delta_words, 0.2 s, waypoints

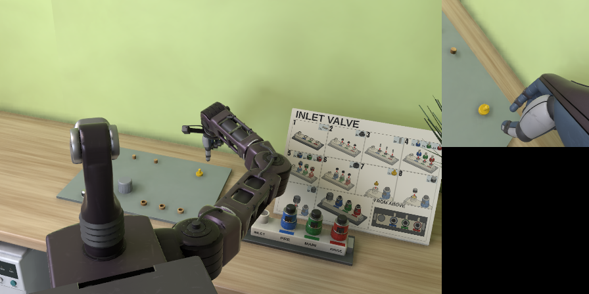R -1 779 1270, 0 100 -1, -2 1 100, 8, tips 13 25 104, 13 54 106, 5 37 62, -8 34 55, -18 33 50. Base. Camera 877, 2 51 86, 100 -5 0

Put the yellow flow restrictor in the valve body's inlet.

R left 22 down 24 away 20 tipaway 1 cw 1t500500500i500500500m500500501r500500500l500500500 B500500500
